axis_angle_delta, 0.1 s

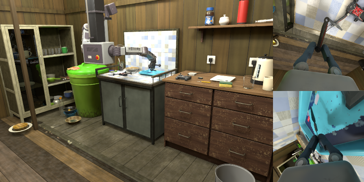R 588 -257 767, 55 48 -69, -41 -57 -71, 0. L 289 201 888, 0 0 -100, 0 -100 0, 14. Base. Camera -1394 -1493 1200, 77 57 -28, 59 -81 -3

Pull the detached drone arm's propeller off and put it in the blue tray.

right position: 0.0 0.0 -2.8; rotation: -0.31 -0.84 -0.44 0.3
left rotation: -0.61 0.66 0.44 0.2; gripper: 0.0
base: 0.0 0.0 0.0
